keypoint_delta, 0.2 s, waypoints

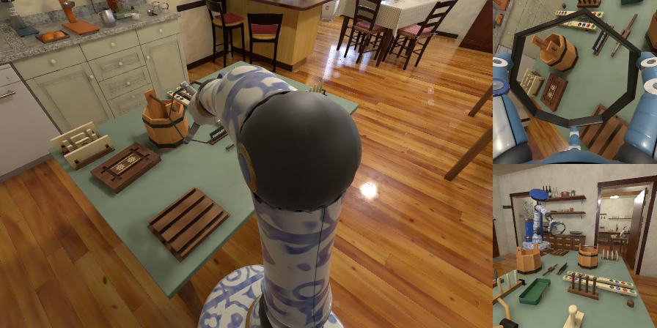R -139 407 605, -30 63 71, 51 74 -44, 142, tips 0 -95 138, 83 47 138, -83 47 137. Base. Camera 731, 0 72 69, 100 0 0

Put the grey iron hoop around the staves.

R500500500t501536511i464474511m535474512 B508449526
